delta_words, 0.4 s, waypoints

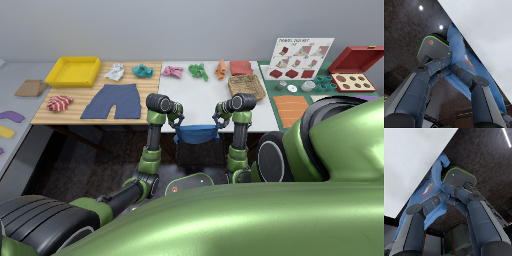R 155 656 337, 0 99 -15, 73 -10 -68, 0, tips 0 -9 144, 12 2 146, -12 2 146. L -83 656 334, 0 99 -14, 73 10 68, 0, tips 0 8 145, 12 -1 146, -12 -2 146. Base. Camera 1621, 0 90 44, 100 0 0

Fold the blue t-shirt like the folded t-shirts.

R down 10 away 50 tipaway 0 open 1t500526484i500479488m500481489 L down 10 away 50 tipaway 0 open 1t500473484i500520488m500520489
